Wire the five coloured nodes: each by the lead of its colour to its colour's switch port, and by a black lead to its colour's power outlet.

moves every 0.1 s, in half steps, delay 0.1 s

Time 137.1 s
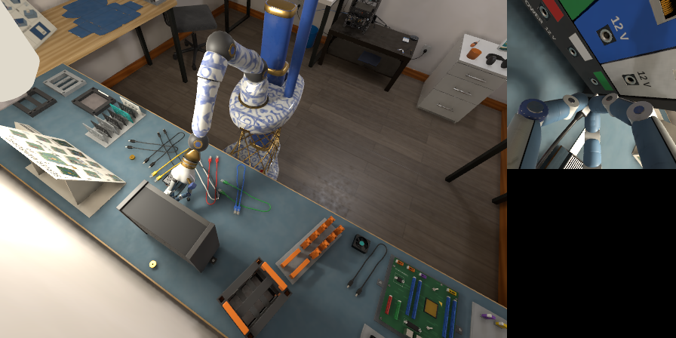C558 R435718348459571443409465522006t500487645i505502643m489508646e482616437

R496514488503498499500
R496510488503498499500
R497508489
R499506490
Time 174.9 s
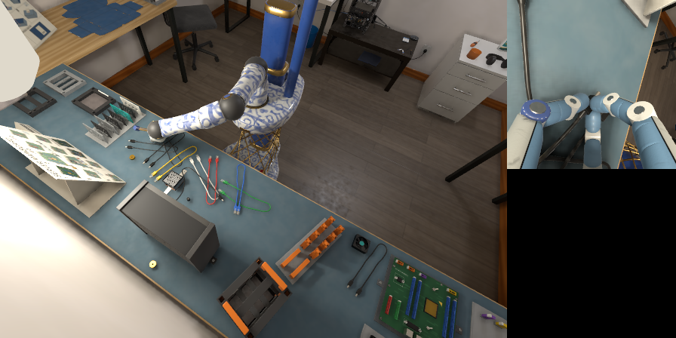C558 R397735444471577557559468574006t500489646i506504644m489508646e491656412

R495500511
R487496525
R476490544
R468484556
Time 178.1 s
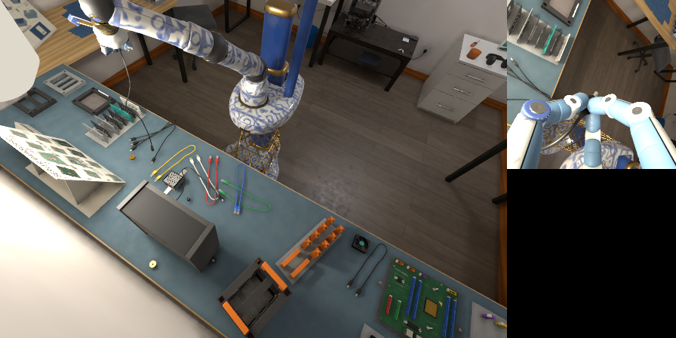C558 R392625449471577557560468574004t500488646i503502643m489508646e474618441

hold
hold
hold
hold
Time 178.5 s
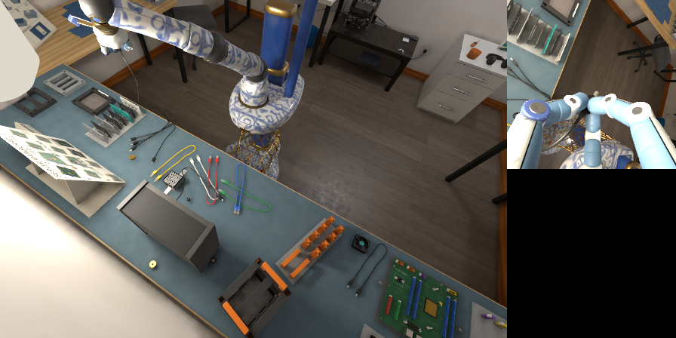C558 R392625449471577557560468574004t500488646i504502643m489509646e474618441

hold
hold
hold
hold
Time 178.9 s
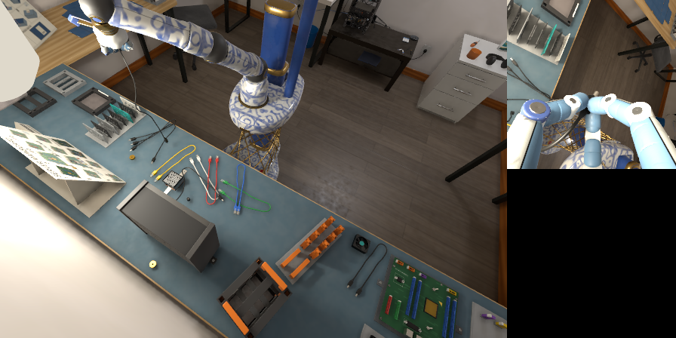C558 R392625449471577557560468574004t500488646i504502643m489509646e474618441

hold
hold
hold
hold
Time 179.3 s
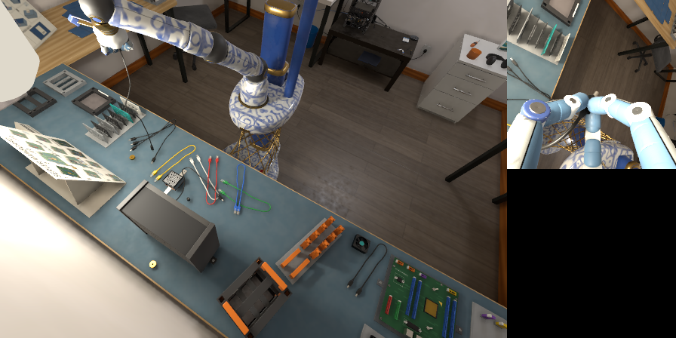C558 R392625449471577557560468574004t500488646i504502643m489509646e474618441

hold
hold
hold
hold
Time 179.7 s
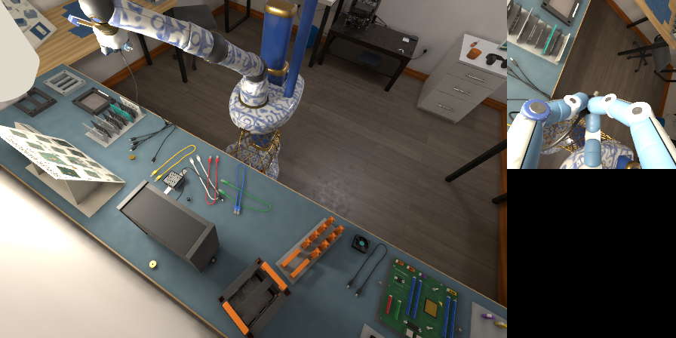C558 R392625449471577557560468574004t500488646i504502643m489509646e474618441

hold
hold
hold
hold
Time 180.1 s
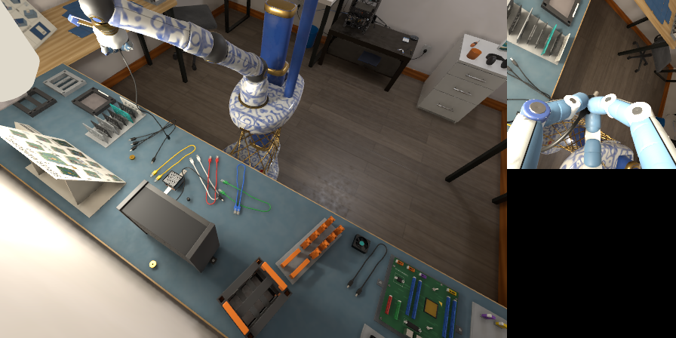C558 R392625449471577557560468574004t500488646i504502643m489509646e474618441

hold
hold
hold
hold
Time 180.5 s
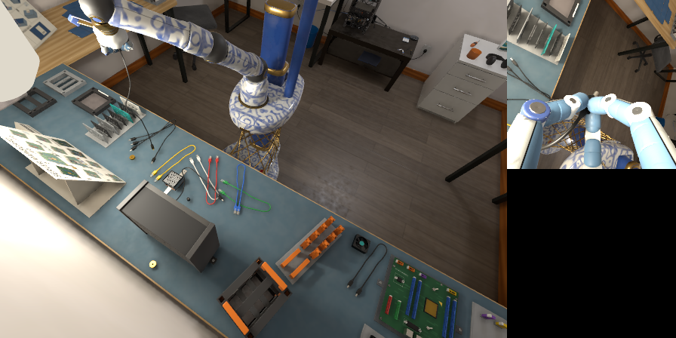C558 R392625449471577557560468574004t500488646i504502643m489509646e474618441

hold
hold
hold
hold
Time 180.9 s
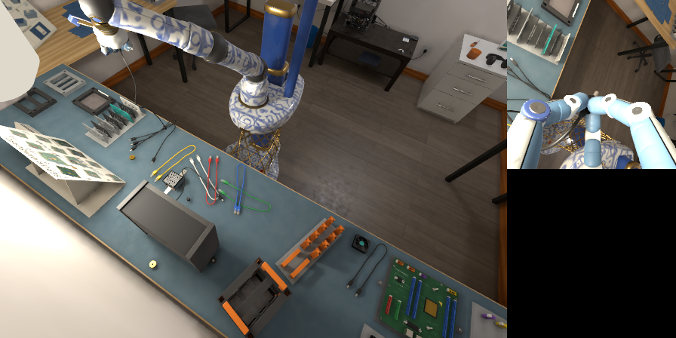C558 R392625449471577557560468574004t500488646i504502643m489509646e474618441

hold
hold
hold
hold
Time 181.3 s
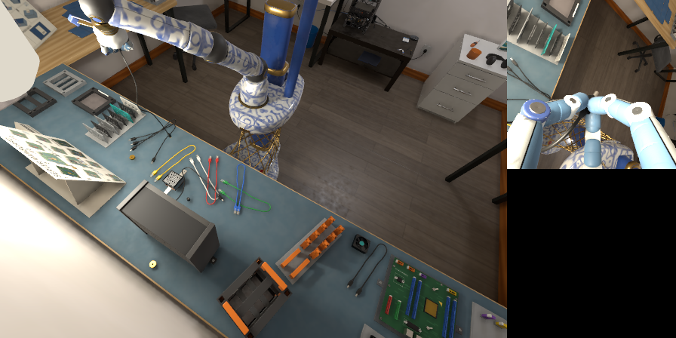C558 R392625449471577557560468574004t500488646i504502643m489509646e474618441

hold
hold
hold
hold
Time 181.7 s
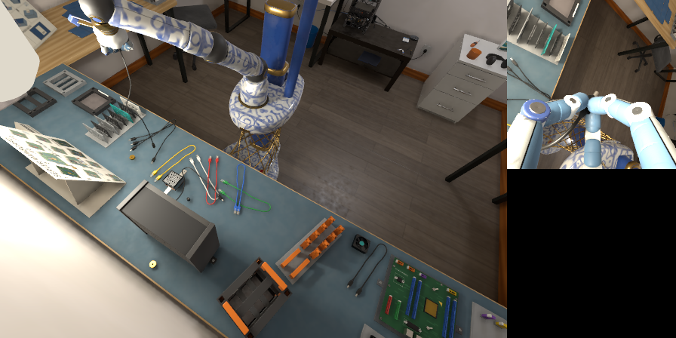C558 R392625449471577557560468574004t500488646i504502643m489509646e474618441

hold
hold
hold
hold
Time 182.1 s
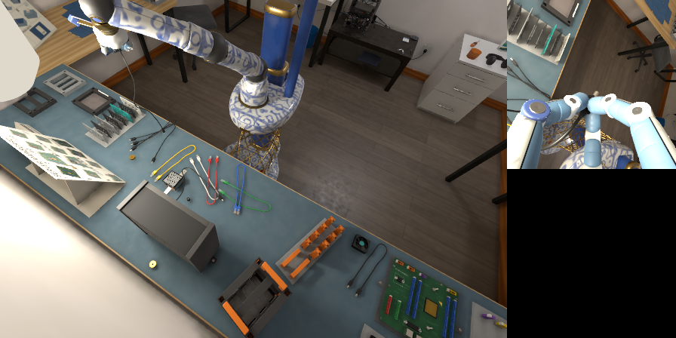C558 R392625449471577557560468574004t500488646i504502643m489509646e474618441

hold
hold
hold
hold
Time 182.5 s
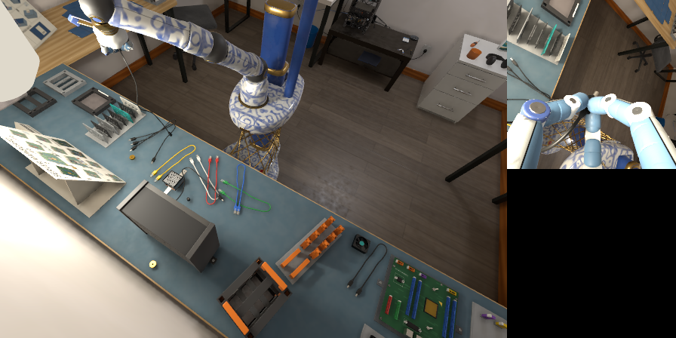C558 R392625449471577557560468574004t500488646i504502643m489509646e474618441

hold
hold
hold
hold
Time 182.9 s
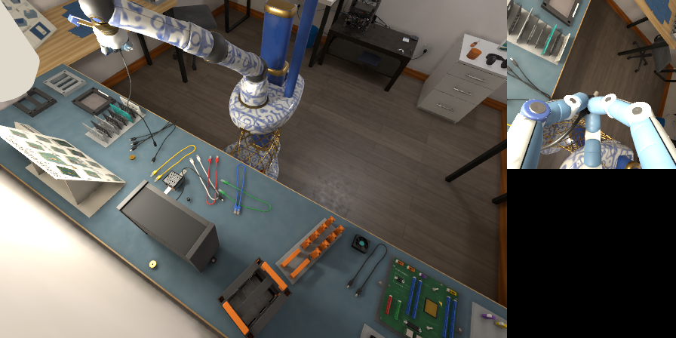C558 R392625449471577557560468574004t500488646i504502643m489509646e474618441

hold
hold
hold
hold
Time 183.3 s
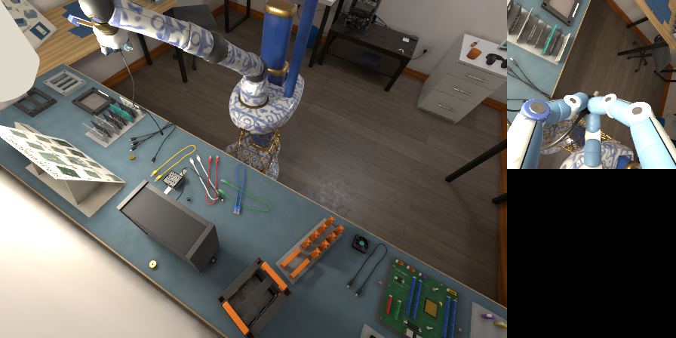C558 R392625449471577557560468574004t500488646i504502643m489509646e474618441

hold
hold
hold
hold
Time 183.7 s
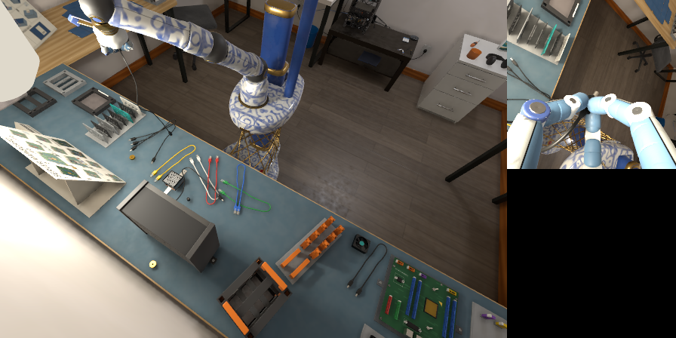C558 R392625449471577557560468574004t500488646i504502643m489509646e474618441

hold
hold
hold
B500502500
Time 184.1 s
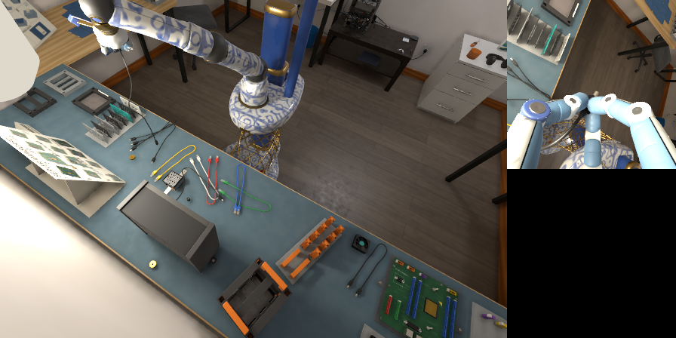C558 R392625449471577557560468574004t500488646i504502643m489509646e474618441

B501512500
B502526500
B504538500
B504545501
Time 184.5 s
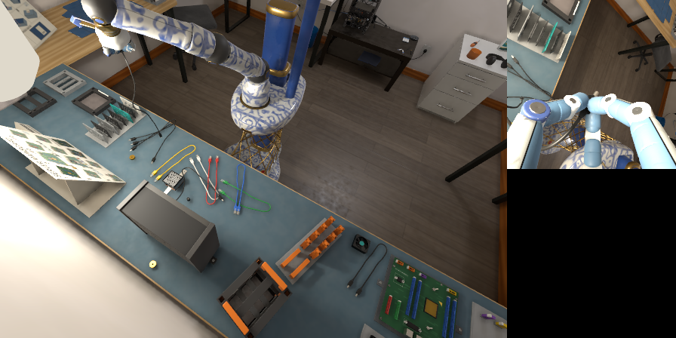C558 R398625445472577557560468574004t500488646i504502643m489509646e482618436

B504544501
B503537500
B502525500
hold
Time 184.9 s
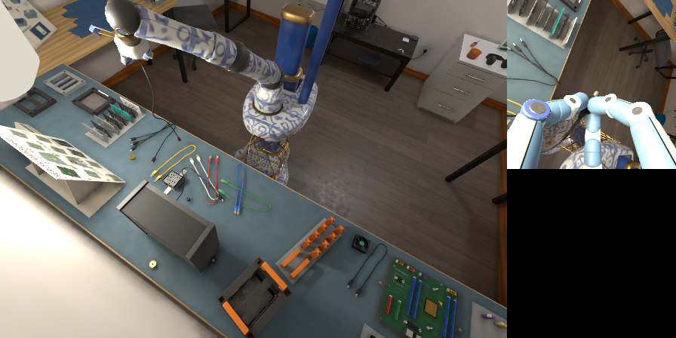C558 R413624436471577557560468574004t500488646i504502643m489509646e496618427

hold
hold
hold
hold
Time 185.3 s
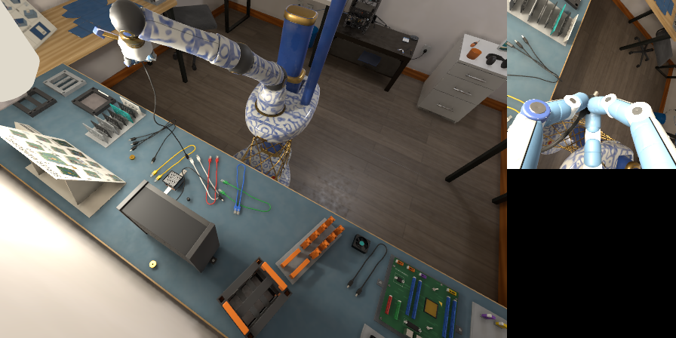C558 R414625435471577557559468574004t500488646i504502643m489509646e496618427

hold
hold
R515498483500492500500
R527496467502482501500
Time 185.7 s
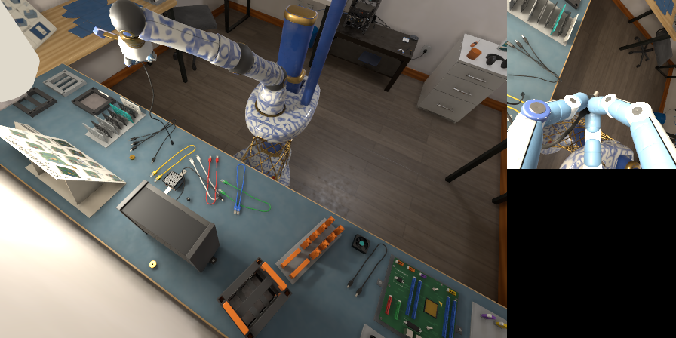C558 R414625435471577557559468574004t500488646i504502643m489509646e498617426

R537496459502478501500t500507497i496498498m509492495
R537498455502476501500t500506497i497498498m508492495
R547496442502468501500
R562494425501460503500i498499499
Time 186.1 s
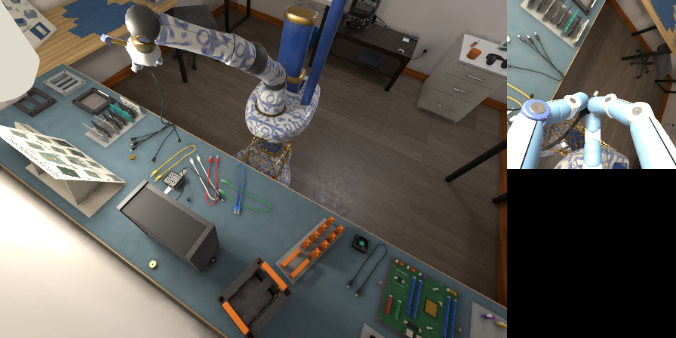C558 R421624426461576552546467582004t500488646i504502643m489508646e514613422

R573494411501452503500m508493495
R576494406501450503500
R575494405502450501500t500507496i497498498m509492494
R577494404502450501500t500508496i496498497m510492493
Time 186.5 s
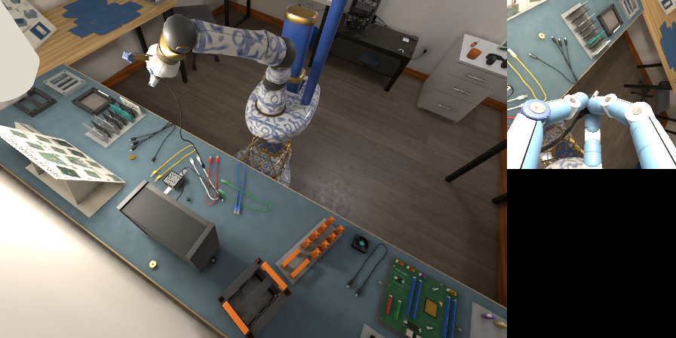C558 R435623407445575536516467593004t500488646i504502643m489508646e536607424

R577496402501450503500t500509496i494497497m511491493
R575496401501450503500t500511495i493496496m513490492
R574496398501450503500i492496495m514490491e550492521
R573496399499450502500i493496495e541494521
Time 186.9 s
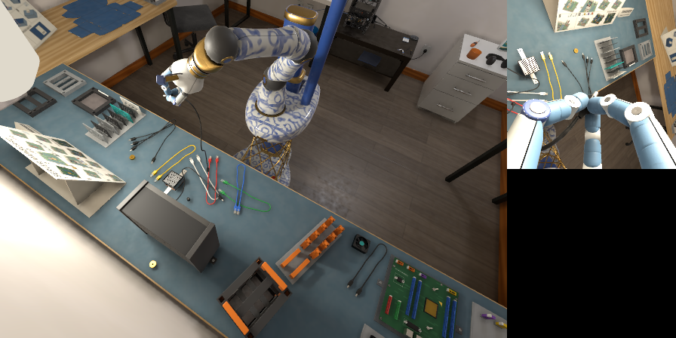C558 R450623385434573515482465592004t500488646i503502643m489508646e549604429

R574498398499450502500t500509495i494497496m512490492
R574500395499448502500t500508496i495497497m511491493
R571500391499448502500i496497497m510491494
R571500388496448502500i496498497
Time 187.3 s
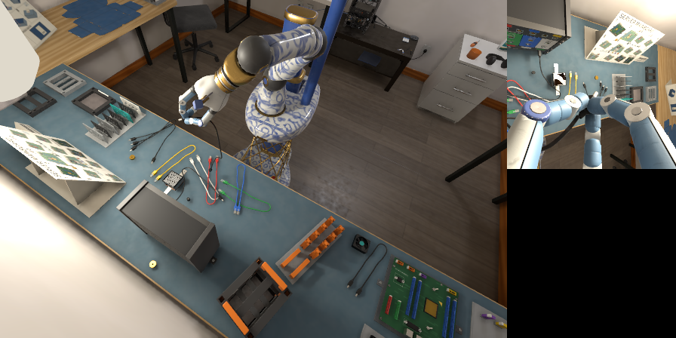C558 R465622363432572490451465580004t500488646i503502643m489508646e554603431

R569502387496450502500m510492494
R570502386497450501500i496498498
R567506384499452502500t500507496
R562508383497452501500
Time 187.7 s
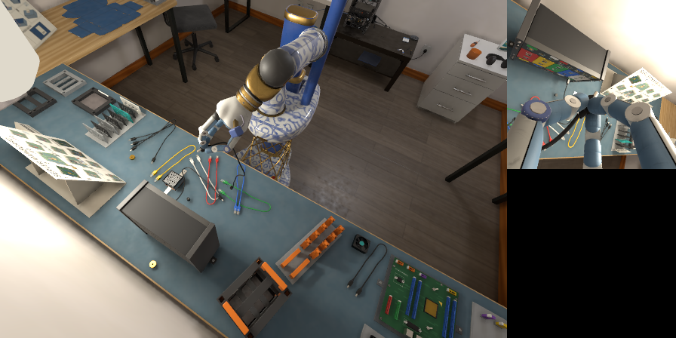C558 R480623338439571465426464557004t500488646i503502643m489508646e552606427

R558512390497456501500
R552516400496460500500
R543520414496466500500t500509496i495497497m511491493
R535522428497472501500
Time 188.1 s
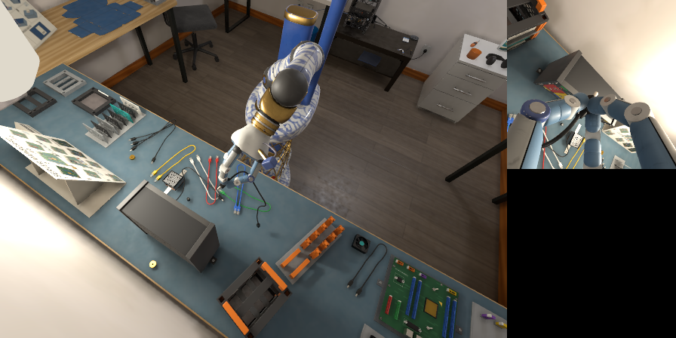C558 R493625315451570448413464534004t500488646i503502643m489508646e547612419

R525528445497478501500
R515536460498484499500
R509542477498490499500t500508496i496497497
R506550487498494499500t500506497i498499499m508493495
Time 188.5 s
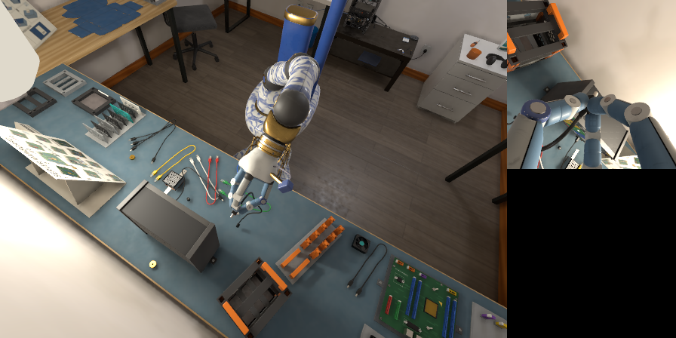C558 R498632304458569441409464521004t500488646i503502643m489508646e545616415

R502562497t500505498i500500499m506494496
R497576505
R492582514
R486580522t500507497i498499499m508493495e530490516
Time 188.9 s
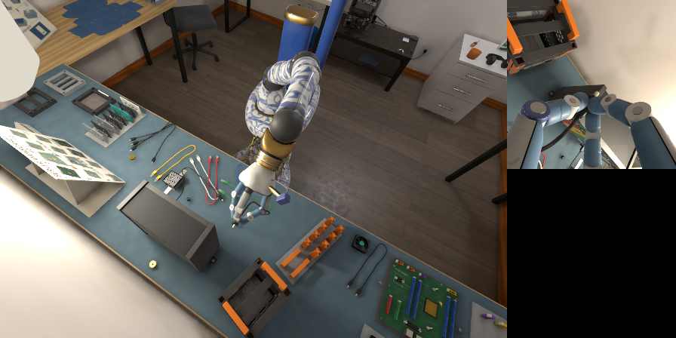C558 R498646303460569439409464520005t500487646i504502642m489508646e550614418

R480582537e525486520
R472588549t500506497m507493496e512480526
R460592565e496472530
R450598575502502501500i499499500e482470529
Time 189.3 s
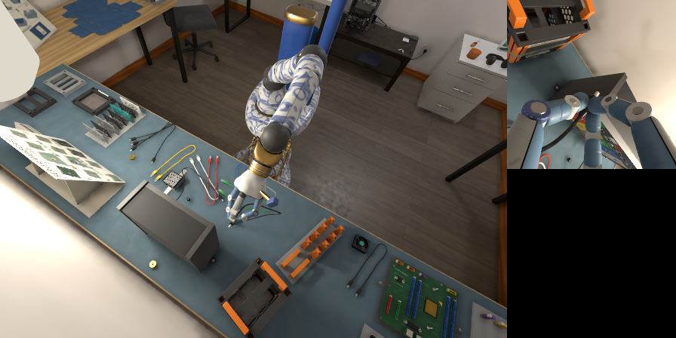C558 R495662310460569439409464519005t500488646i504502643m489508646e554611421

R441598581e464470525
R435596580e444474519
R427592577i498498499m508492495
R420590573t500505498i500499500m506494496
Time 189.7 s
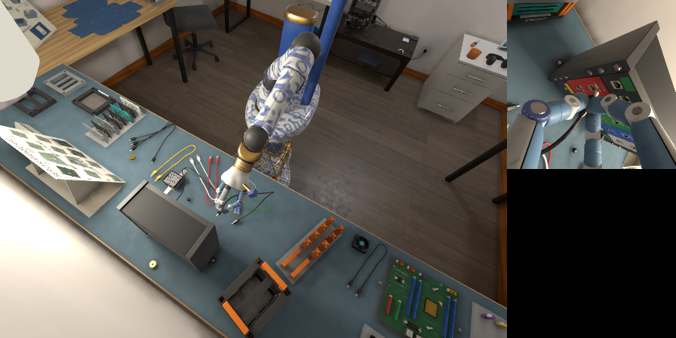C558 R482685328460568439409464520005t500488646i504502643m489508646e542604427

R414588567
R414582560i499500500m506493496
R420576547t500506497i499499499m507493496
R428568533
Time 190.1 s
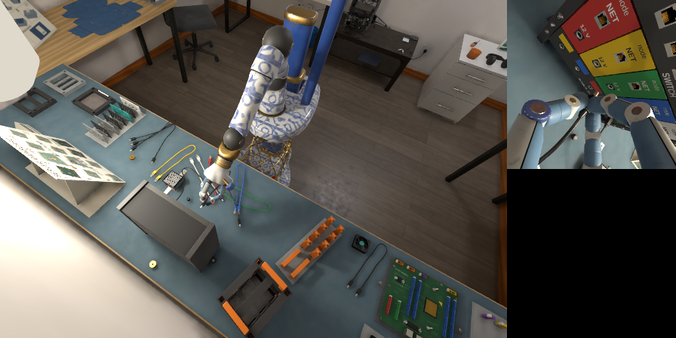C558 R466701340459568440409463519005t500487647i504502643m489508646e523604429

R438560516t500504498i501500501m505494497
R446552504498500499500i502501501m504495497
R455544493
R463538487i500501500
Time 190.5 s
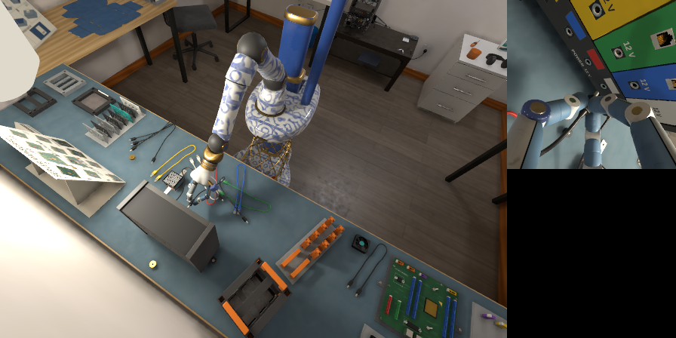C558 R452716344460568439409463519006t500487646i505502644m489508646e503613428

R474528484t500503499i501501501m502496498
R484520483
R494510491t500503498m503495498
hold
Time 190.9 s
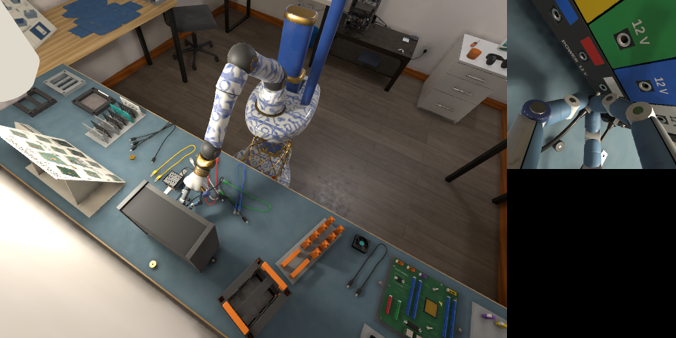C558 R447721340460568439409464519007t500487647i506503644m488508646e499618425

Rm503496498
Ri499500499m505496497
Rt500505498i498499499m506495497
hold
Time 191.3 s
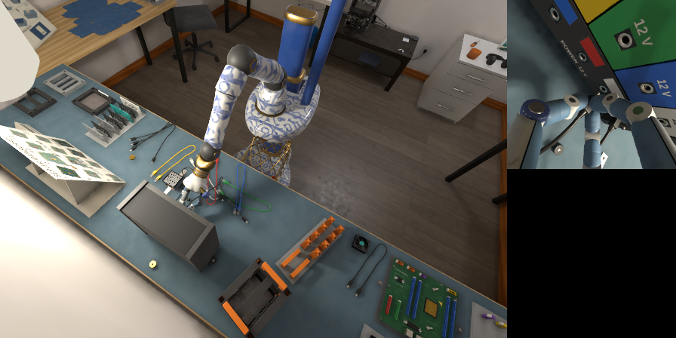C558 R447721341460568439409464519006t500487646i505503644m488508646e499618425

Rt500506498i498499499m506494497
R497500498
R491500492497498501500t500505498i499499499
R489500491t500504498i501500500m505495497
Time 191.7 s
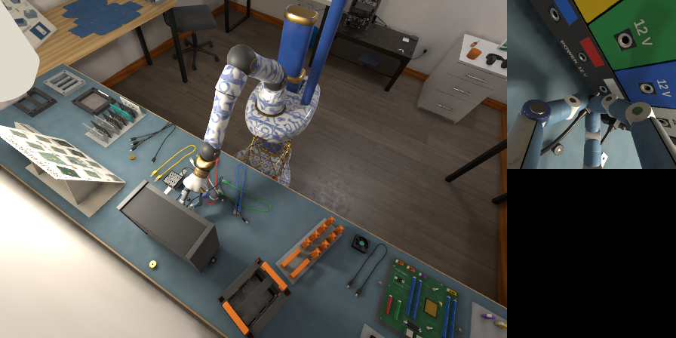C558 R446721340460568439409464519005t500488646i504503644m489508646e498619425

R493498496499498502500m504495497
R498498499t500503499i502501501m504496498
Ri501501501m503496498
hold
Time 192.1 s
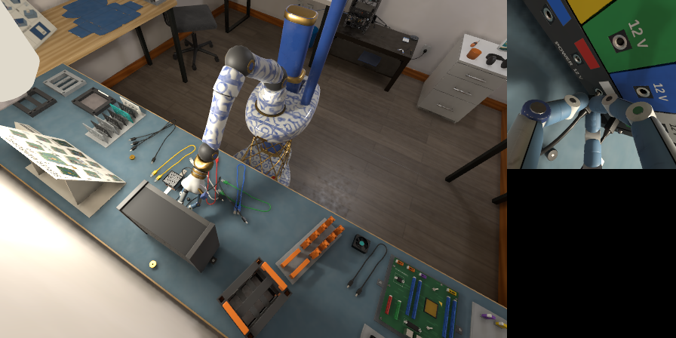C558 R445721339460567438409463519007t500487647i506503644m489509646e497619425

Rt500503498
hold
hold
R500500500497500501500
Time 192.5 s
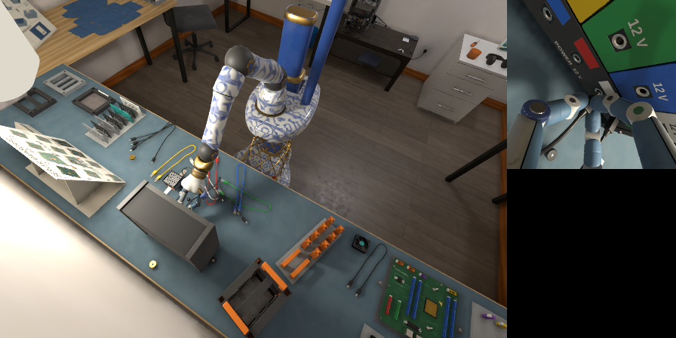C558 R445721339460567438409463519007t500487646i506504645m488509646e497619425

R501502498496498502500t500504498i499499499m505495497
R499502497496498502500
R498500496t500505498i498499499
R498500496
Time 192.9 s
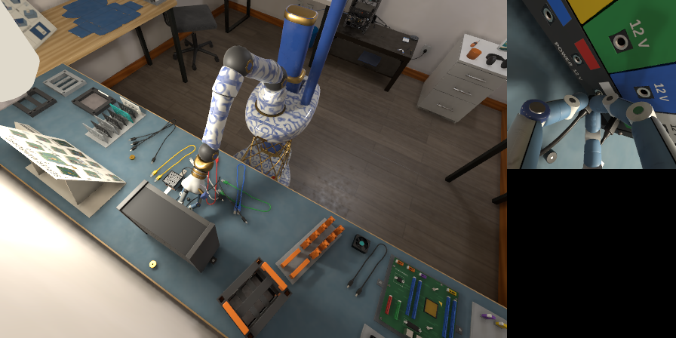C558 R445721339460566436409462519006t500487646i505503644m489508646e495620426

R497500493m506494497
R495502492t500506498i498499499m507494496
R494504491t500507497i497498498m508493495
R494504491i496498498m510493495
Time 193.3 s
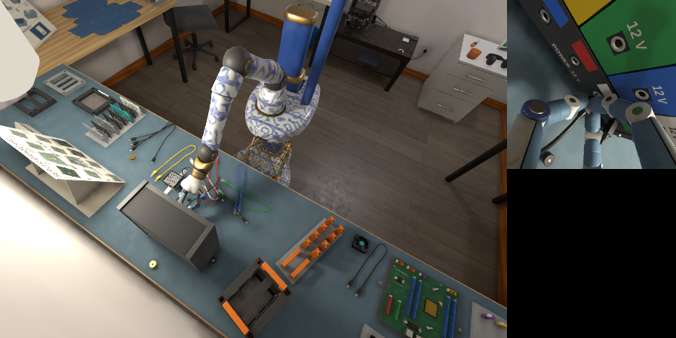C558 R444721338460566436409462519005t500487646i504503643m488508646e495620425

R495502490t500508496i496498498
Rt500509495i496498498m512494494
R495502492
Rt500510495i496497498m513493493
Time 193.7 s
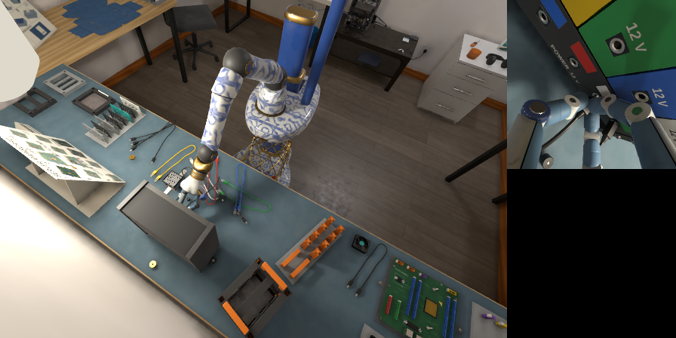C558 R444722338460566436409462519005t500488646i503502643m488508646e495621425

Ri495496497m514492492
Rt500511494i494496496m515491491
Rt500512494
Ri494495496m516491491
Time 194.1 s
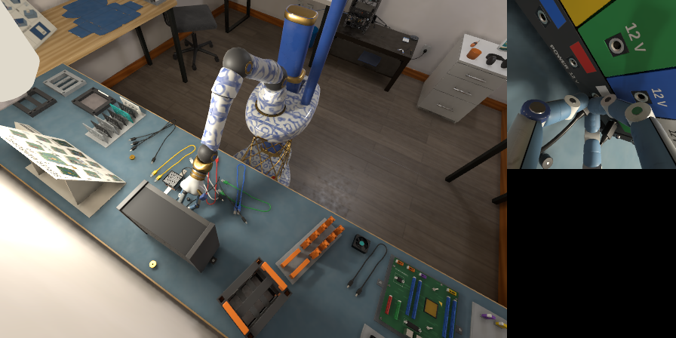C558 R444721338460566436409462519004t500488646i503502642m489508646e495621425

Ri493495496
hold
R495504492
R495504490
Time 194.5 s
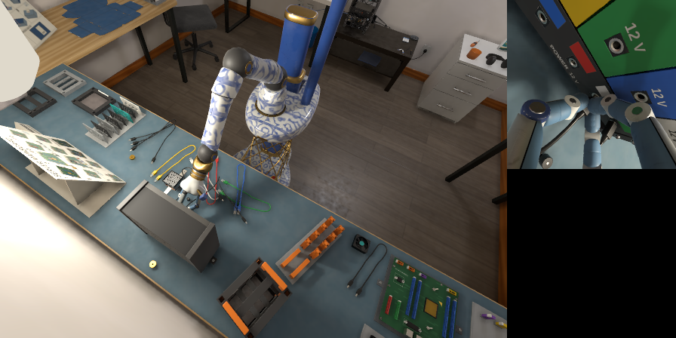C558 R444721337460565436409462519004t500488646i503502642m489508646e495621425

Ri494495496
hold
hold
R498502496t500509496i496497498m511494494
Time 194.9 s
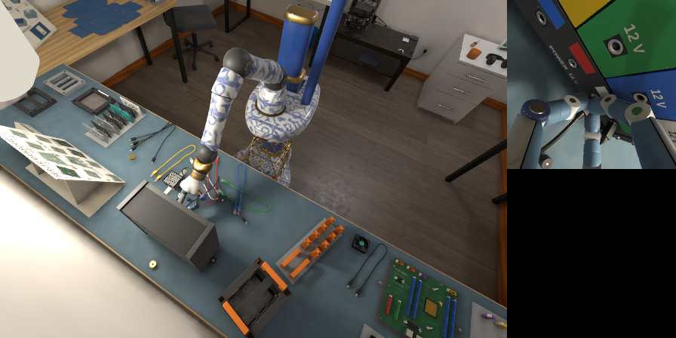C558 R444721337460566436409462519004t500488646i503502642m489507646e495621425

R500500500t500503499i499499500m503498499
R502500501t500499500i501500500m499500500
R502500504t500499500i501501500m499500500
R504504509492500505500t500498500i502501500m499500500
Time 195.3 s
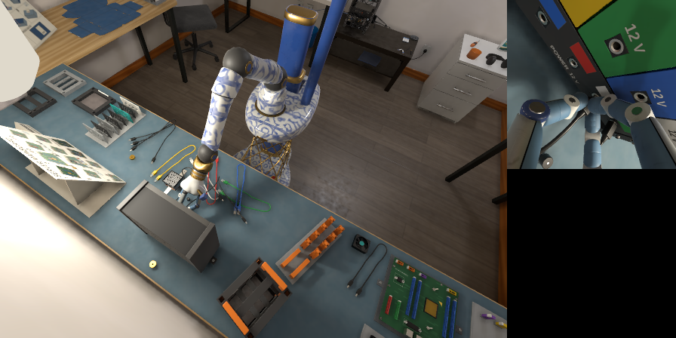C558 R444721338460565436409462519007t500486646i504502643m487509646e495620425

R507508516488500509500t500498500i503502500m498500500
R506512518484498511500t500495500i507504501m495502500
R503512514484498511500t500495500i510506503
R503508507489498507500t500497500i509505503m498501500
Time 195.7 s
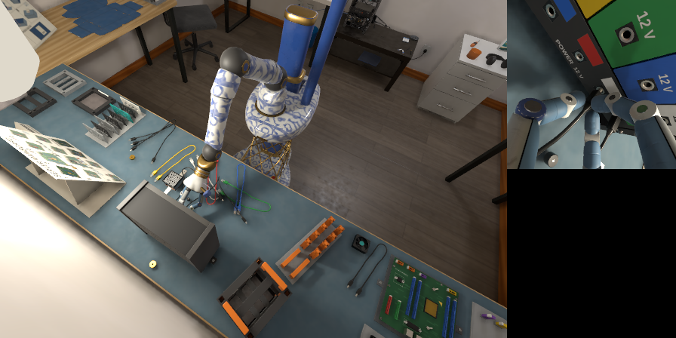C558 R445723340456555429412458522018t500481646i511506644m484510646e492622427

Rm499500500
Ri503502501
Rt500503500i499499501m502498500
Rt500505500i497498501m504497500
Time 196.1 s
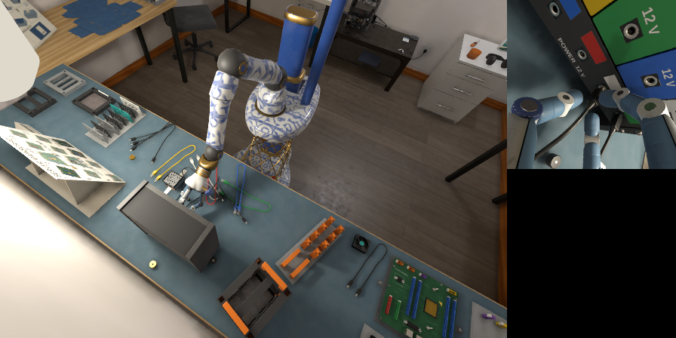C558 R446724341456553428412457522022t500481646i516509646m483510646e491623427

Ri496498500
Rt500505500i495497500m504498500
Rt500505500i495497500m504498500
Rt500505500i499500500m504498500
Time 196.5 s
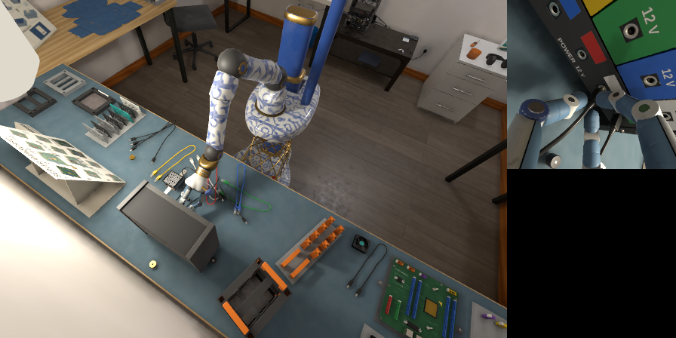C558 R446723341456553428412457522011t500487647i512507647m488507647e491623427

Rt500499500m504497500
Ri501500499m504497500
Rt500502499i498498499m501499499
R500500500t500508497i491495496m507496496
hold
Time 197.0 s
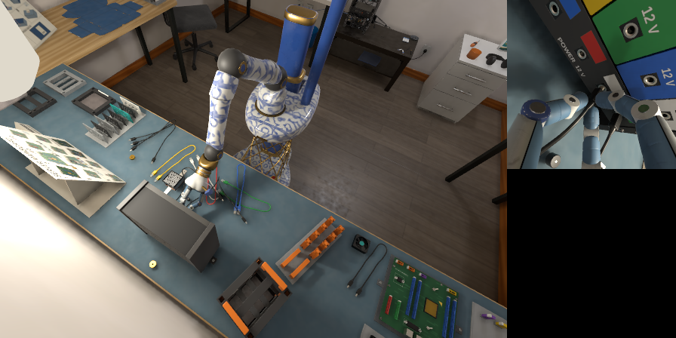C558 R446724341456554428412457522007t500488647i511506647m491505646e491623427

hold
hold
R500496500
R498492499
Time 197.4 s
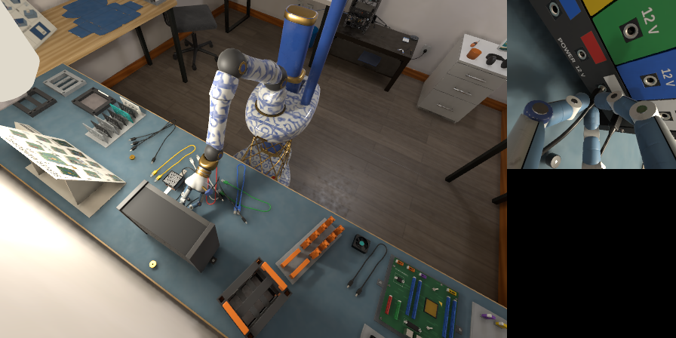C558 R446723341456553428412457522007t500489647i510506647m491505646e491623427

R498494496t500507497i492495496m507496496
R495498492
R495500490t500506497i494496496m506497496
R493500489
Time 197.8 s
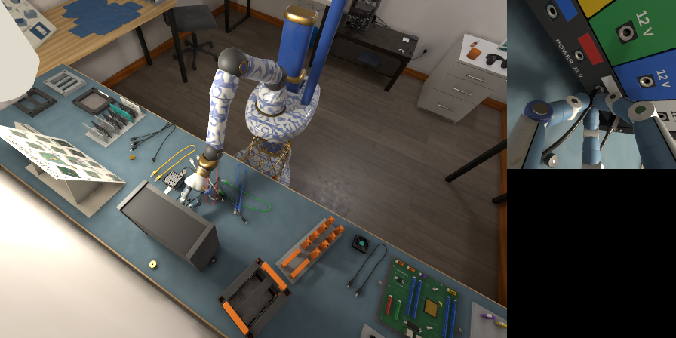C558 R445723341456554428412457522005t500489647i509505646m491505646e491622427

R491502488i495496497
R491502485
R489502484
R487502483
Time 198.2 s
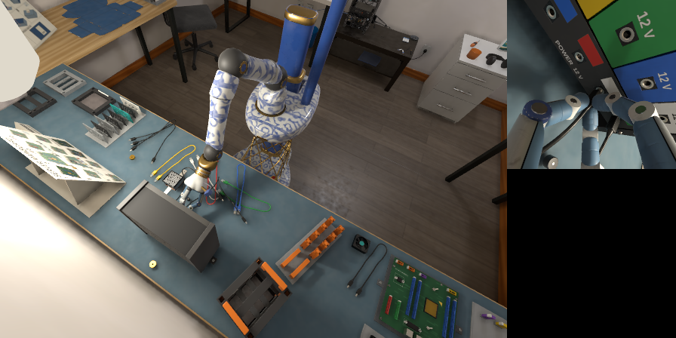C558 R445723340456554428412458522006t500488647i508505645m490504646e491623427

hold
hold
hold
R496498495
